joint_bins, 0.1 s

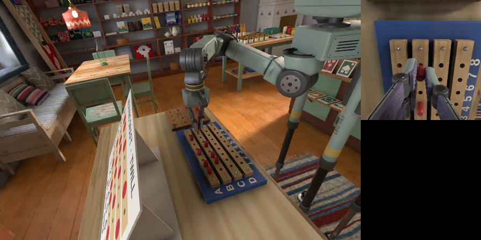R joints 47 108 -78 119 -68 91 -35, 613 111 92, 0 0 -100, -94 -33 0, 10. Torso joints 619. Base. Camera 604 661 472, 11 -83 -54, -99 -6 -11

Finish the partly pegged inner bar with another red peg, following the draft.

128 128 128 128 128 128 128 0 128 128 128 128
